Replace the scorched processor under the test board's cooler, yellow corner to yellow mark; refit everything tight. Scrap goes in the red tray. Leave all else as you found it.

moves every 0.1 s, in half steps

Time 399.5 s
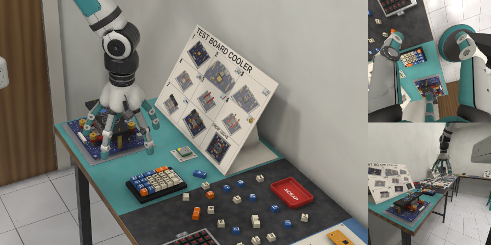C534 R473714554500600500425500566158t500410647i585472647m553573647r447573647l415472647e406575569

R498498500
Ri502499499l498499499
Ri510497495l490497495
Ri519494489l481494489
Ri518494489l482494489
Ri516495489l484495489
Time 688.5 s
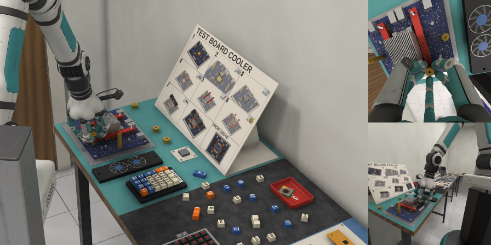C534 R445757617514598516441521422027t500478646i521493646m512517646r487517647l480493646e420613549

R500502498495464495500
R502500498498488498500
hold
hold
R500502500t500501500i499501500m500499500r501499500l501501500
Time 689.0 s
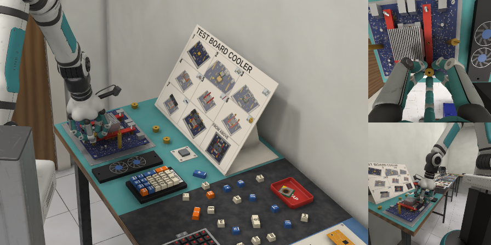C534 R445758617514598516455520413026t500478646i521493646m512517646r487517647l480493646e420613550

R500504500t500505500i496502500m498497500r503496500l504502500
R502504498
R502500498500502500500t500505500i495501500m497497500r504496500l505501500
Rt500505500i495501500m497497500r504496500l505501500
R500498498502506502500t500499500i495501500m500501500r501500499l501500500
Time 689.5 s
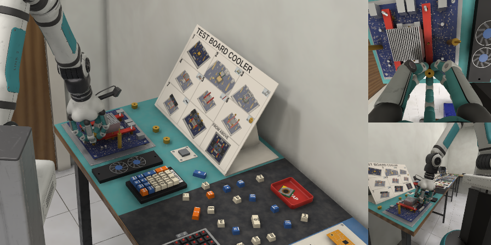C534 R445758617514598515454520414018t500483647i516495647m510514647r490514648l484495647e420614550

R502500498505524503500t500503498i496501498m498497498r504495497l504501498
R502500498507546507500t500508495i490504493m493491493r507489492l511503493
R500500498511572512500t500513493i485506490m490487491r511485490l517505490
R500498498513594516500
R502496498516604517500i485506491m491488492r510485490l517505490
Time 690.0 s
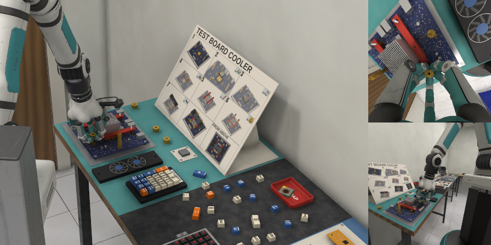C534 R445759617514598516412519457016t500484646i514494646m509513645r491513647l484496646e420614550

R502498498516606517500t500513493i484507490m490487491r510484489l518504489
R500498498516606517500i485507490
R500496500516606517500
R500496500516606517500i486507491l519503488
R500496500516606517500
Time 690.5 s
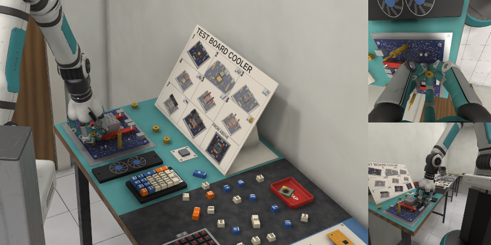C534 R445759617514598516414504552015t500485646i514495645m510513645r490513647l484496647e420614550

R500498500516606517500
R500498500516606517500
R502498500516606517500t500511494m489487491r512483488l520503488
R502496500518606517500
R502496500518606517500
